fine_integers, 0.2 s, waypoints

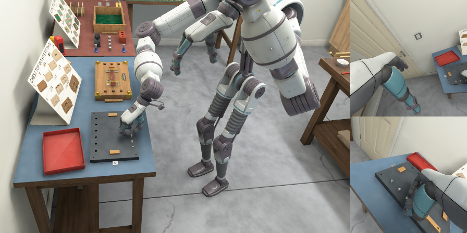R 699 81 834, 0 0 -100, 100 1 0, 6, tips 24 40 134, 26 77 135, 9 54 93. L 646 427 1414, 0 0 -100, -100 0 0, 119, tips 21 14 152, 30 -130 154, 6 -130 154. Base. Camera 1180 1109 1906, -45 -63 -64, -86 51 10
69937,8139,83396,-22093,-22276,7,588,2386,3953,13372,2627,7719,13526,883,5442,9262,64621,42733,141433,22179,-22249,-7,11900,2141,1353,15194,2992,-12962,15359,581,-13013,15448,0,0,0

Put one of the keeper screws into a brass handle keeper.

70219,8326,82762,-22094,-22292,-32,588,2393,3968,13389,2599,7713,13515,882,5447,9277,64607,42731,141442,22176,-22248,-2,11900,2138,1352,15194,2993,-12959,15360,581,-13010,15449,2,-2,-1
